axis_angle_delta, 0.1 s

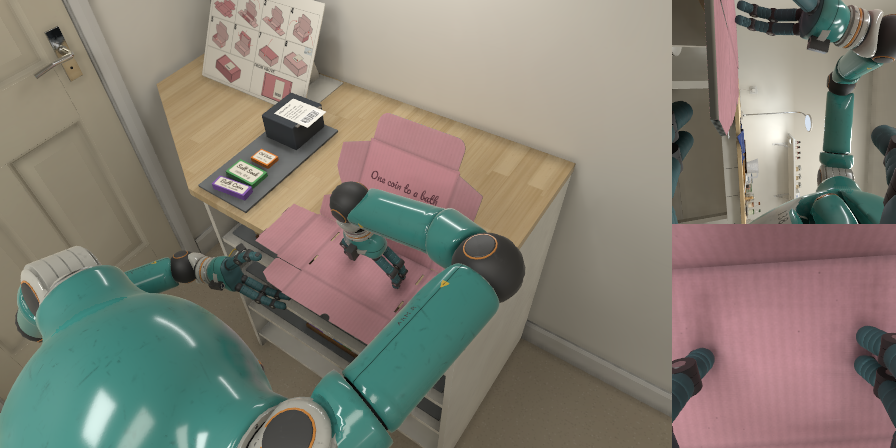R 510 -10 20, 21 -2 -98, 1 -100 2, 101, tips 0 -59 146, 12 58 147, -12 59 147. L 352 141 36, 26 -94 23, -7 21 97, 126, tips 0 72 145, 12 -71 146, -12 -74 146. Base. Camera -26 -443 913, 48 47 -74, 62 -78 -10

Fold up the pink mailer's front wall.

right position: -0.1 -0.2 -1.2; rotation: -0.58 0.81 -0.03 0.3; gripper: 9.8; thumb: 0.0 0.1 0.0; index: 0.0 0.1 0.0; middle: 0.0 -0.4 0.2
left position: 0.4 -3.0 1.9; rotation: 0.87 0.30 0.40 1.2; gripper: 11.5; thumb: 0.0 -0.2 0.0; index: 0.0 1.2 0.0; middle: 0.0 1.3 0.1
base: 0.0 0.0 0.0
